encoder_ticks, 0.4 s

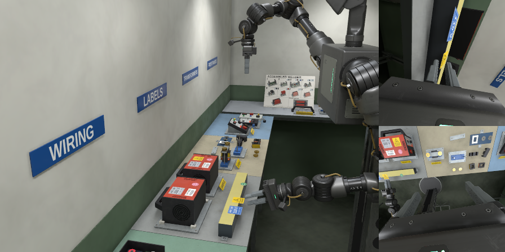R joints -30 139 43 113 -73 38 150, 451 -356 1359, 0 0 -100, 0 -100 0, 110. L joints -25 0 -9 107 2 -12 86, 430 186 914, 93 -12 -35, 34 -5 94, 18. Torso joints 930. Base. Camera 479 1523 1612, 14 -95 -28, -99 -14 -1
1705,3635,2542,3331,1222,2479,3753,110,1762,2043,1950,3266,2071,1907,3024,18,930,0,0,2048

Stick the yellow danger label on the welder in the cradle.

1706,3634,2542,3333,1221,2479,3754,110,1797,2036,1952,3238,2072,1900,3023,18,930,0,0,2048
